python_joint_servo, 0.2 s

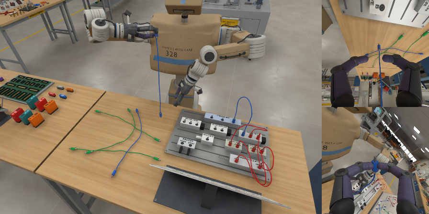R joints 112 34 -69 72 -57 75 121, 357 -87 528, -42 89 -20, 64 44 63, 7, tips 0 -12 129, 0 11 130. L joints 108 15 -100 100 -53 15 4, 387 -6 175, 2 -47 -88, 100 4 0, 30, tips 0 23 130, 0 -23 131. Torso joints 474. Base. Camera 1178 94 871, -72 -16 -68, -18 98 -4
right.servo_j([1.948, 0.602, -1.199, 1.263, -0.997, 1.316, 2.112])
right.gripper.move(0.007)
right.move_thumb(0.000, -0.012, 0.129)
right.move_index(0.000, 0.011, 0.130)
left.servo_j([1.890, 0.263, -1.745, 1.737, -0.924, 0.257, 0.070])
left.gripper.move(0.030)
left.move_thumb(0.000, 0.023, 0.130)
left.move_index(0.000, -0.023, 0.131)
torso.move(0.474)
base.move(0.000, 0.000, 0.000)

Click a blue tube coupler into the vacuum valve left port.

right.servo_j([1.948, 0.601, -1.200, 1.262, -0.997, 1.317, 2.112])
right.gripper.move(0.000)
right.move_thumb(0.000, 0.002, 0.118)
right.move_index(0.000, -0.011, 0.113)
left.servo_j([1.849, 0.215, -1.765, 1.695, -0.908, 0.214, 0.062])
left.move_index(0.000, -0.024, 0.131)
